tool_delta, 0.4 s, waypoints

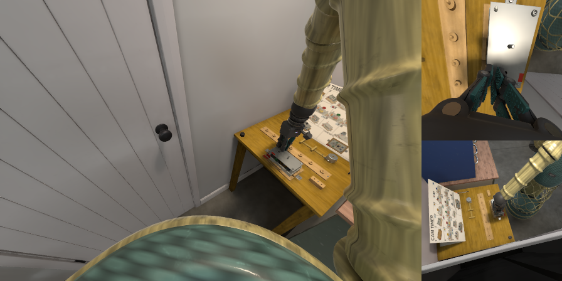R 372 541 488, 0 100 -1, -94 -1 -33, 8. Camera 1414, 0 72 70, 100 0 0

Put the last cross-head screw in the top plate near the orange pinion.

R500502501499501517509
